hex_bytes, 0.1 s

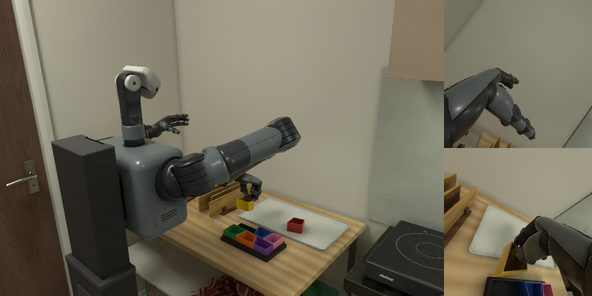R 96 669 1362, 5 100 3, 88 -6 46, 0, tips 17 41 123, 24 55 124, 6 52 124, -13 42 57. L -198 408 1604, 97 8 -23, -25 32 -92, 96, tips 17 13 122, 29 -106 123, 6 -107 125, -18 -107 121. Base. Camera 795, -1 31 95, 100 3 0

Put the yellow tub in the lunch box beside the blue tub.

7E67E27FF802818714FFF800800800800800800800800800800800800800800800800800800000800800800800800800800800800800800800800800800
